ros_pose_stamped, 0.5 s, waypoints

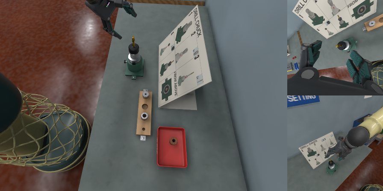R 728 138 303, 46 24 -86, -68 -53 -51, 84. Camera 729 -357 668, 8 44 -89, 99 -15 1
pose: {position: {x: 0.7281, y: 0.1381, z: 0.3032}, orientation: {x: -0.862, y: 0.431, z: -0.157, w: 0.216}}
gripper: {position: 0.0844}

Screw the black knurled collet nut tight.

finished: true
